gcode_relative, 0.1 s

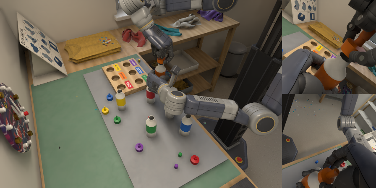R 448 -117 283, -2 0 -100, -57 82 1, 24, tips 15 27 124, 24 66 126, 6 66 125, -10 43 56, -22 42 51. L 434 -129 186, -71 -60 -37, -65 76 0, 18, tips 14 -29 124, 24 -61 125, 7 -63 125, -10 -43 56, -22 -42 51. Base. Camera 804 423 731, -31 -63 -71, -89 45 -1

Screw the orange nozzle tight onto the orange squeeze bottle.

T1 G91 G1 X0.7 Y0.6 Z-2.9 A0.2 B0.1 C5.0 S9.2
T2 G91 G1 X0.0 Y0.8 Z-0.8 A0.3 B0.0 C-3.1 S3.2
